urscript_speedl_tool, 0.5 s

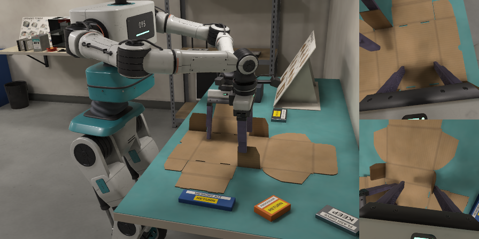R 181 500 1056, 6 98 17, -31 18 -93, 100. L 131 562 1201, -10 95 -30, -95 0 32, 100. Base. Camera 1379, -2 38 93, 100 5 0

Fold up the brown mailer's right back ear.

speedl(in_tool([-0.001, -0.085, 0.097, 0.36, 0.01, 0.00]), a=5) # right
rq_move(56) # right
speedl(in_tool([0.000, 0.000, 0.000, 0.00, 0.00, 0.00]), a=5) # left
rq_move(56) # left
set_base([0.000, 0.000, 0.000])
